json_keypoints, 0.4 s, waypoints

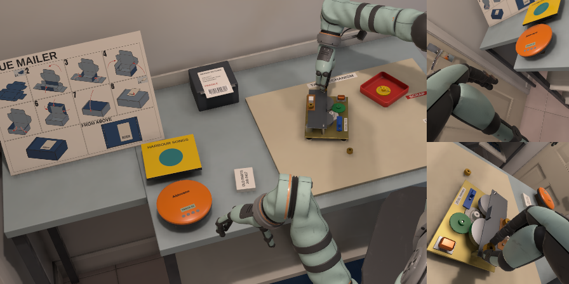R 411 -513 73, 1 0 -100, 7 100 0, 4, tips 13 27 104, 13 50 105, 6 38 52. L 391 102 194, 0 0 -100, -100 0 0, 81, tips 13 10 103, 18 -89 104, 3 -89 105. Base. Camera 83 775 1222, 33 -62 -71, -92 -39 -8
{"right": {"points": [409.9, -512.7, 193.4, 409.7, -524.5, 73.4, 411.3, -500.6, 73.4], "thumb": [13.4, 27.3, 103.9], "index": [13.3, 49.5, 105.5], "middle": [5.9, 38.1, 52.2]}, "left": {"points": [391.7, 102.1, 313.6, 341.2, 102.4, 193.7, 441.8, 102.3, 193.5], "thumb": [12.8, 10.3, 103.3], "index": [17.8, -89.0, 104.3], "middle": [3.4, -89.5, 105.3]}, "base": [0.0, 0.0, 0.000]}

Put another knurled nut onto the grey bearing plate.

{"right": {"points": [409.7, -512.0, 188.6, 409.5, -521.7, 68.6, 411.0, -501.8, 68.6], "thumb": [13.9, 37.5, 100.8], "index": [14.6, 39.3, 102.1], "middle": [5.9, 38.2, 52.1]}, "left": {"points": [391.7, 102.2, 313.5, 341.3, 102.4, 193.5, 441.9, 102.3, 193.5]}, "base": [0.1, 0.0, 0.000]}
